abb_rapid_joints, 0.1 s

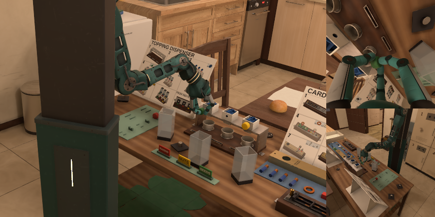R joints 37 9 92 -32 -66 -120, 405 -309 122, 19 -11 -97, 0 99 -11, 17, tips 0 -23 152, 3 2 147, -20 12 152. Torso joints 779. Base. Camera -1170 -494 883, 88 19 -43, 24 -97 6
MoveAbsJ [37.3,9.0,92.4,-32.1,-65.5,-120.1], vmax, fine, tool0;
g_MoveTo 16.7;
Set_thumb [0.0,-23.3,151.7];
Set_index [3.1,1.8,147.0];
Set_middle [-19.9,11.5,151.9];
Set_torso [778.8];
Set_base [0.0,0.0,0.0];

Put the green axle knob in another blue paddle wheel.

MoveAbsJ [37.0,11.2,89.4,-32.5,-64.9,-119.2], vmax, fine, tool0;
g_MoveTo 1.4;
Set_thumb [0.0,-10.4,145.8];
Set_index [3.2,-0.2,146.5];
Set_middle [-8.9,-2.0,144.9];
